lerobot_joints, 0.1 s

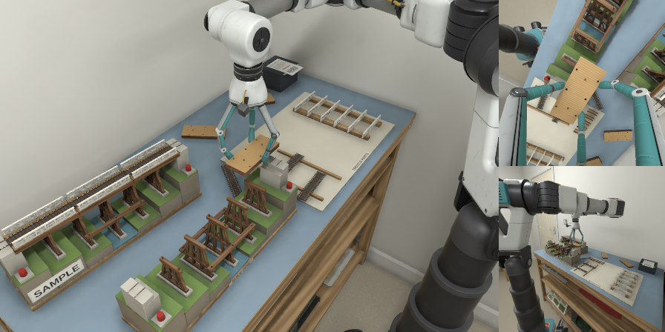R joints 81 69 -85 111 -94 89 -96, 429 -297 187, -1 0 -100, 74 -67 0, 76, tips 0 -45 200, 38 21 200, -39 21 200. Torso joints 486. Base. Camera 500 481 817, -7 -75 -66, -100 9 0
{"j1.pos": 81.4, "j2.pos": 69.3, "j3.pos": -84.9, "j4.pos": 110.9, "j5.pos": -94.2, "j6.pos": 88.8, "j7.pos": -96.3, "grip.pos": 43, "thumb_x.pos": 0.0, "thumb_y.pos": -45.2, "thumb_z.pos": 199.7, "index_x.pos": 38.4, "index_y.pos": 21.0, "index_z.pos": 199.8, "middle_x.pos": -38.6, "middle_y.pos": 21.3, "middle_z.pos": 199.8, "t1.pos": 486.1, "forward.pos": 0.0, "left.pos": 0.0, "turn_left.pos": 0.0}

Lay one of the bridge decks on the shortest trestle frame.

{"j1.pos": 81.9, "j2.pos": 57.5, "j3.pos": -84.6, "j4.pos": 104.4, "j5.pos": -95.0, "j6.pos": 89.8, "j7.pos": -91.1, "grip.pos": 35, "thumb_x.pos": 0.0, "thumb_y.pos": -35.9, "thumb_z.pos": 198.8, "index_x.pos": 34.4, "index_y.pos": 14.4, "index_z.pos": 199.2, "middle_x.pos": -35.7, "middle_y.pos": 14.6, "middle_z.pos": 199.3, "t1.pos": 485.9, "forward.pos": 0.0, "left.pos": 0.1, "turn_left.pos": 0.0}
